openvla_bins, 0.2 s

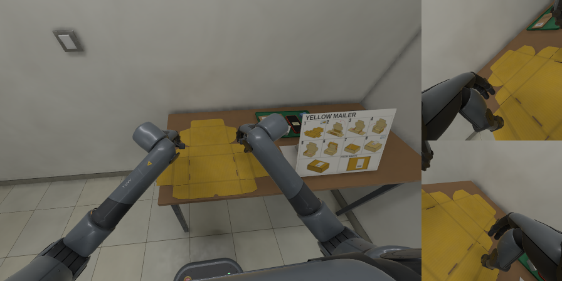R 141 18 694, -1 66 75, -25 -73 64, 44, tips 17 18 123, 26 77 125, 6 80 124, -16 82 121. L -153 41 677, 1 66 75, -5 75 -66, 52, tips 17 -13 124, 27 -81 125, 6 -81 125, -16 -82 121. Base. Head -7 49. Camera 1445, 0 -66 -75

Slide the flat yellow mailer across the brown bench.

140 124 134 128 127 127 135 128 125 127 128 130 128 128 128 128 128 128 128 138 123 134 128 128 130 139 128 128 128 128 128 128 128 128 128 128 128 128 128 128 128 128 128
